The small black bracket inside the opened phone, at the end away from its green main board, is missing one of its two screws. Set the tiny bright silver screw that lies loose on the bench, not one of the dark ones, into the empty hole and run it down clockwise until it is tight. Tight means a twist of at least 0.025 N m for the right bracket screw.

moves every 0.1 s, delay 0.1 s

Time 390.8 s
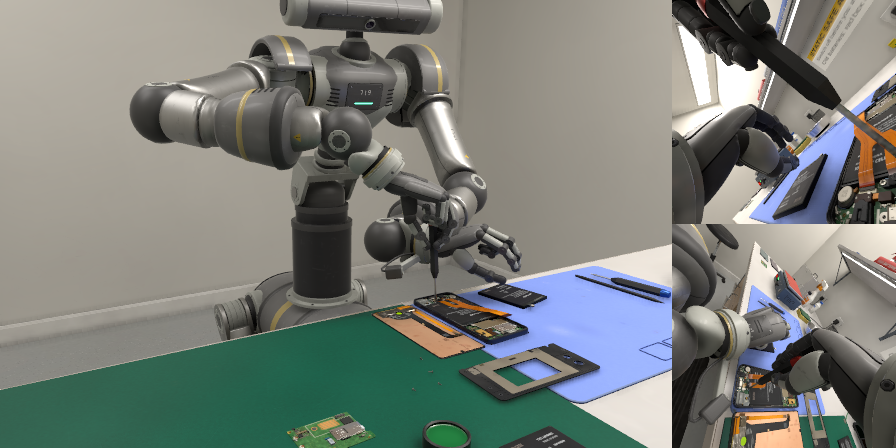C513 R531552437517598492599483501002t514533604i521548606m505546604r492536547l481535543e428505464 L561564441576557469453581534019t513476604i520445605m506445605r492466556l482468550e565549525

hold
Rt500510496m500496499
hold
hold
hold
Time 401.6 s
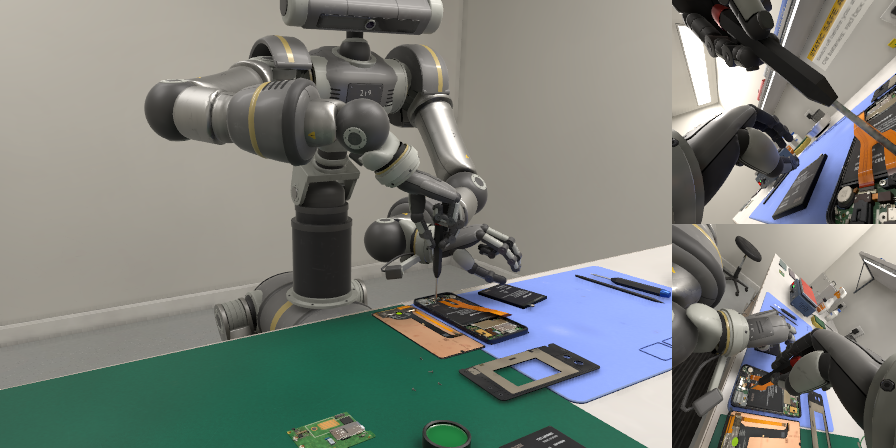C513 R533551435511599498598490517001t514532604i522547606m505545604r492536547l481535543e435505461 L561564441576557469453581534019t513476604i520445605m506445605r492466556l482468550e565549525

R500501501
hold
hold
hold
R500501500
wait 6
R500502500
hold
R499502498502500499500
R498502496504500498500
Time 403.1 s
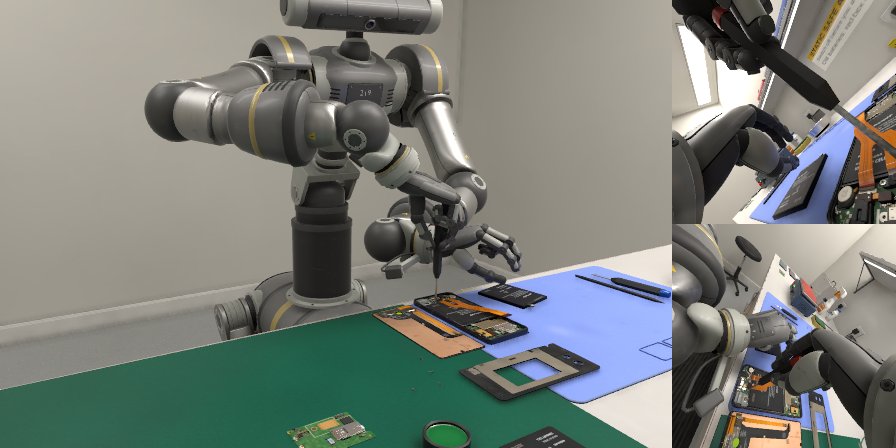C513 R533551436511599499598490517001t514533604i522547606m505545604r492536547l481535543e435505461 L561564441576557469453581534019t513476604i520445605m506445605r492466556l482468550e565549525

R497503496504500498500
R498502496504500498500
R498502496504500498500
R498503496505500498500t500511496i497492497m500496499
R498503496505500499500
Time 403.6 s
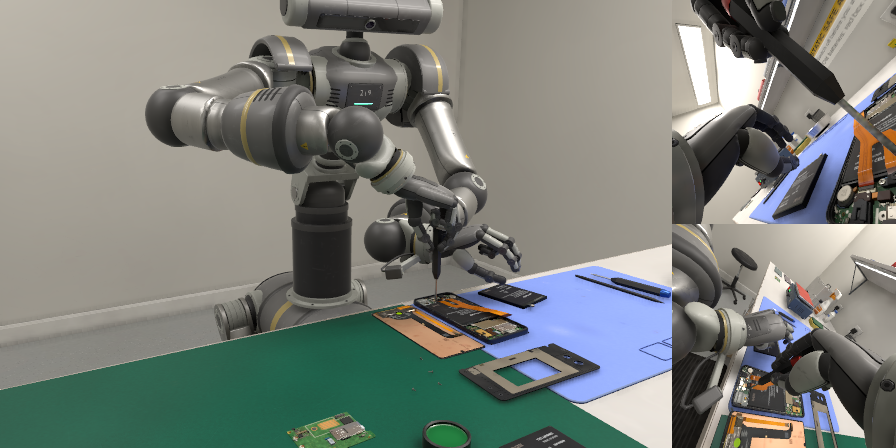C513 R532552434515599506597484516001t514533604i522547606m505545604r492536547l481535543e435507461 L561564441576557469453581534019t513476604i520445605m506445605r492466556l482468550e565549525

R498503496504500499500e502500500
R499503498503500499500
hold
R500502500
hold
hold
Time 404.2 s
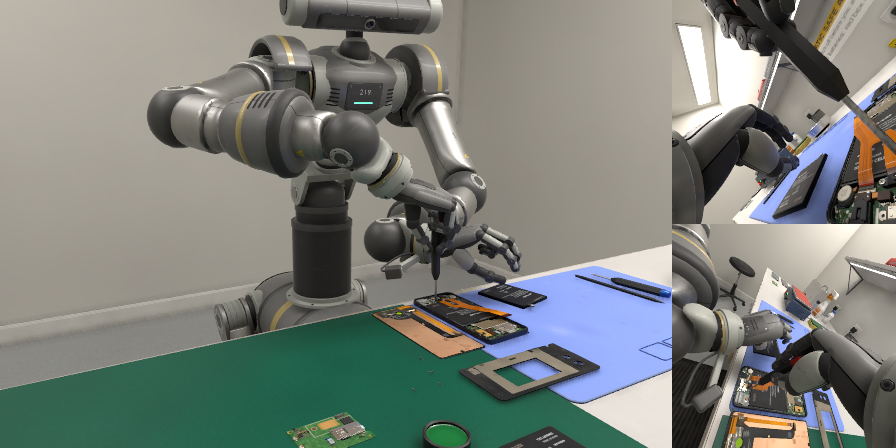C513 R531552433517598511597482516001t514533604i521547606m505545605r492536547l481535543e435507461 L561564441576557469453581534019t513476604i520445605m506445605r492466556l482468550e565549525

hold
R501502499501500501500
R502502498502499503500
R503503497503499503500
R503503498503499503500
R501502498501496502500
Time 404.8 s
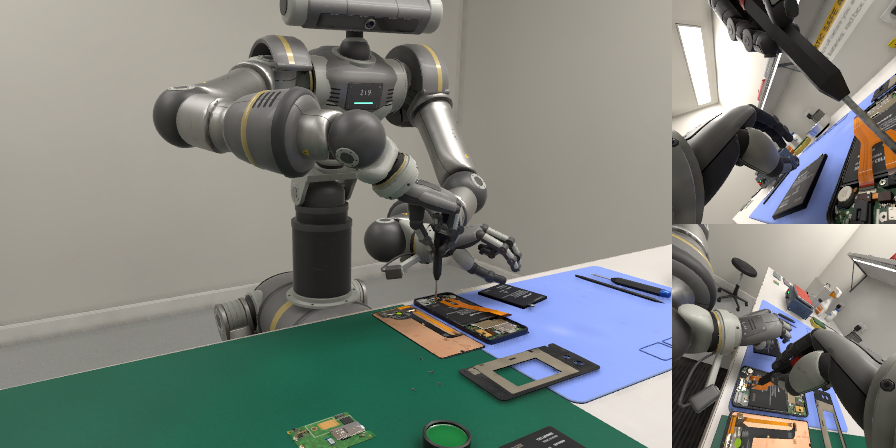C513 R532552432514598515597484516001t514533604i521547606m505545605r492536547l481535543e438507460 L561564441576557469453581534019t513476604i520445605m506445605r492466556l482468550e565549525

R500502499500493500500
R500502500500491499500
R499502500500491498500
R498502501499495496500
R496502502498499495500
